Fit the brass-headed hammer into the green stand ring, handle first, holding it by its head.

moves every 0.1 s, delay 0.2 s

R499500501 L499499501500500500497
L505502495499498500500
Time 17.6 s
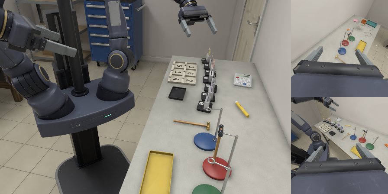C532 R451548393569550553558507419110e366527426 L560565473528554421406500467110e467524527

L513505487497496500490
R500499500 L523509477495494500500
L531513470494491499494
L535518466494489500500
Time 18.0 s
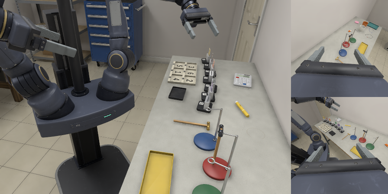C532 R451548393569550553558507419110e366527426 L564567469531552420407499463100e469524527

L533522467495488501493
L530527471497486502500
L525533474498485504493
L520540478500484506500
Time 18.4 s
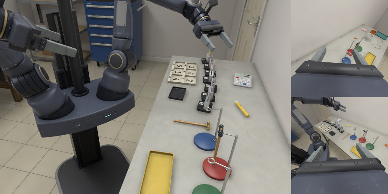C532 R451548393569550553558507419110e366527426 L580577453545546424416494447087e484523523

L514544482502484508495
L507544488504486508500
L500544493506487509500
L496539497506489508495
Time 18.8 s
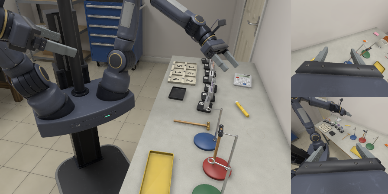C532 R451548393569550553558507419110e366527426 L586593446554552434429487431075e494524519

L494528499505492506500
L494522501504495505500
L494519501504495505500
L495519501504495505500
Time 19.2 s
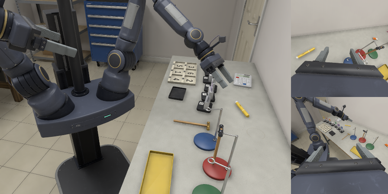C532 R451548393569550553558507419110e366527426 L585608444556563446440487421070e501526515

L494519501504495504496
L494521502504494505500
L493521501505494505500
L493522501505495505500
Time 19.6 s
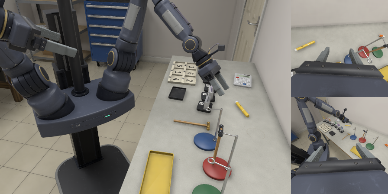C532 R451548393569550553558507419110e366527426 L583617444555569454446487417066e503526509

L491526501506494506500
L488535503508491508500
L484541501510490510500
L482544501510489511500
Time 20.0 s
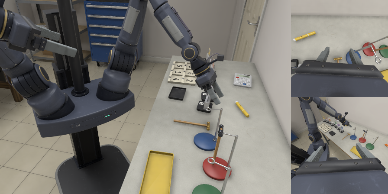C532 R451548393569550553558507419110e366527426 L579630444552579468457491410066e502526490

L484539501509491509500
L487529502507494507500
L492518502505496505500
L496507501502498502500
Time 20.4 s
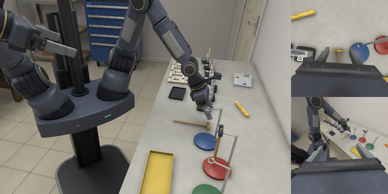C532 R451548393569550553558507419110e366527426 L573645444545588484469498405066e501531471

hold
hold
hold
hold
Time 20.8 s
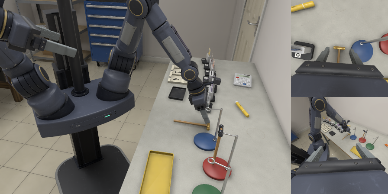C532 R451548393569550553558507419110e366526426 L571648445542590488472500404066e500534464

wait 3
L501505501
L503512500e508508491
L504519500
L504520499500499500500
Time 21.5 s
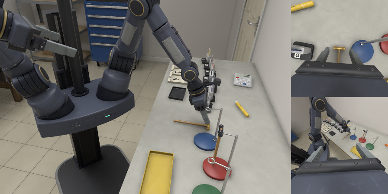C532 R451548393569550553558507419110e366527426 L572650445542590488472500404066e501534464

L504517500
L503513500500500500478
L502510500
L501506500e505505496
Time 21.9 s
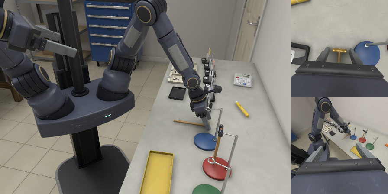C532 R451548393569550553558507419110e366527426 L574658444542590488473500404066e507539460

hold
hold
L500499501
hold
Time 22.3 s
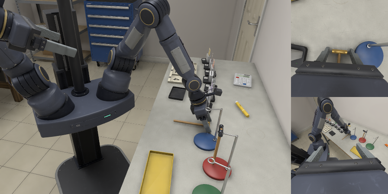C532 R451548393569550553558507419110e366526426 L574661444542590488473500404066e510541459

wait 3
L499500501500500500492
hold
hold
L497490501499501499500
L495479501497502497500
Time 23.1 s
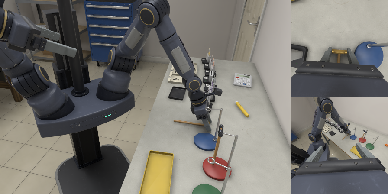C532 R451548393569550553558507419110e366526426 L574660444542590488473500404049e510541459

L493466500495502494500
L491459499494503491500
L489456493493504490500
L489455488492505488500e480479541
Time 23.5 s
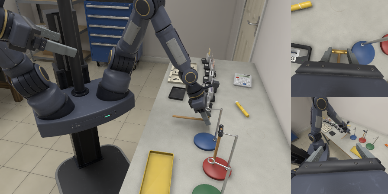C532 R451548393569550553558507419110e366526426 L572648444549585481469497405049e503532470

L488455485491506487500e484482546
L488454485490506487500e487486548
L488453483490506486500e491491547
L487453483490505486500
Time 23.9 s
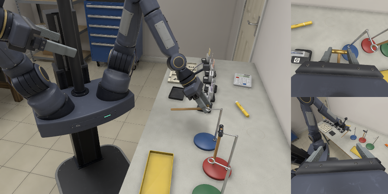C532 R451548393569550553558507419110e366526426 L566628438561571466460490409049e495524489

L487453483490505486500
L487454484490506487500
L490463488492505490500
L493475492495503493500
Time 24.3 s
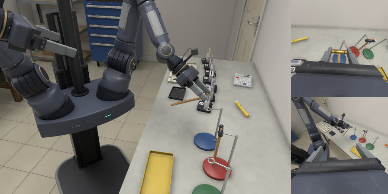C532 R451548393569550553558507419110e366527426 L561611431569554453452487414049e495523505

L496485495497502495500
hold
hold
hold
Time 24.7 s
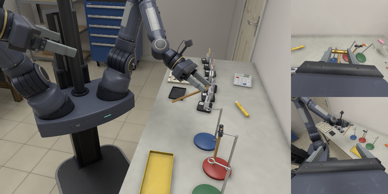C532 R451548393569550553558507419110e366527426 L559602428572544446447486417049e499525516

L498494491498501497500
L496487479495503493500
L494481467493504489500
L493477460491505487500
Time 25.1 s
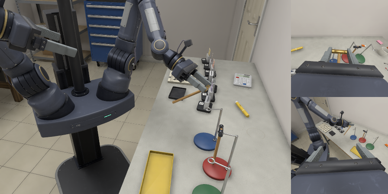C532 R451548393569550553558507419110e366527426 L558599423573539444444486418049e497524511

L492475456490506486500
L491475457489507486500e498502461
L491476458489507486500e508506467
L492475457489507486500e512508468
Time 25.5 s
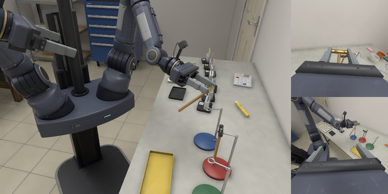C532 R451548393569550553558507419110e366526426 L555590405573516434435487425049e492522493

L492476458490506486500e514510469
L491477458490506486500e517512469
L492481461491506487500e517514469
L493485463491506487500e517517469
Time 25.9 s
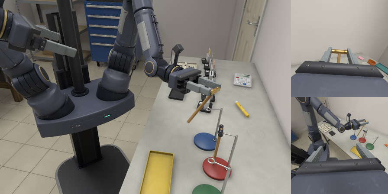C532 R451548393569550553558507419110e366526426 L552580386567491427426490433049e497527479

L494490464491505488500e519520469
L495496466492505489500e521522470
L495499467493505490500e522524471
L496501471494504491500e521525475
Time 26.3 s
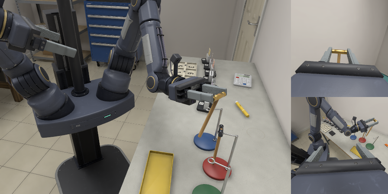C532 R451548393569550553558507419110e366527426 L549575372560472425421494439049e503532470

L497501476495503493500e519523481
L498500484496502495500e515518488
L498499493498502497500e509510494
hold
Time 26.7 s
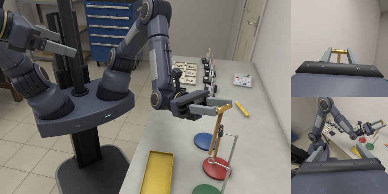C532 R451548393569550553558507419110e366526426 L548576360552460424417499444049e512542459

hold
hold
L500500501
L500501501
L500503501499499500500
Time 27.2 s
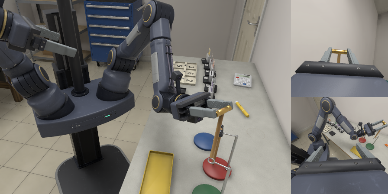C532 R451548393569550553558507419110e366526426 L547576359550458424416500445049e514544458

L500504501
L500504501
L500503501500500499500
L499504501
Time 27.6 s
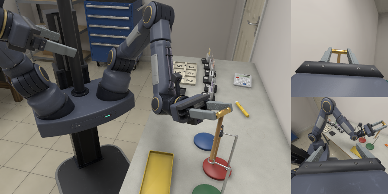C532 R451548393569550553558507419110e366526426 L548578359551458425417500444049e514546457

L500504501
L500504501
hold
hold
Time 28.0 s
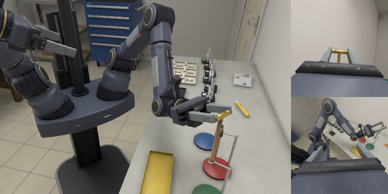C532 R451548393569550553558507419110e366526426 L548580359550457425417500444049e514547455

hold
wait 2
L499498502
hold
hold
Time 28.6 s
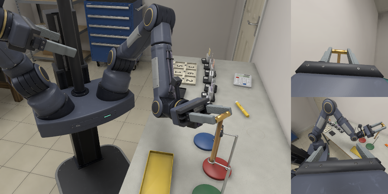C532 R451548393569550553558507419110e366526426 L548580359550457425417500444049e515547455

hold
L500509501
L500520501e509514492
L500530501e515523489
L500537501e516527486
